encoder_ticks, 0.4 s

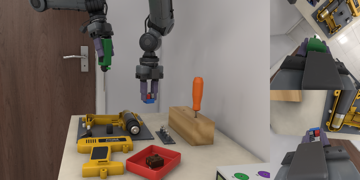R joints 51 -3 -104 60 -59 -28 -137, 353 51 83, 0 0 -100, -96 -29 0, 33. L joints -34 38 -11 138 -60 -58 48, 197 172 240, 20 -26 -95, -76 -65 1, 46. Torso joints 702. Base. Camera 126 -878 297, 18 96 -19, 98 -18 2
2629,2016,866,2733,1373,1730,492,33,1663,2475,1918,3613,1360,1391,2593,46,702,0,0,2048

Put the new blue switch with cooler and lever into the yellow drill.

2547,2068,991,2797,1330,1599,852,0,1662,2476,1919,3614,1360,1391,2594,37,702,0,0,2048
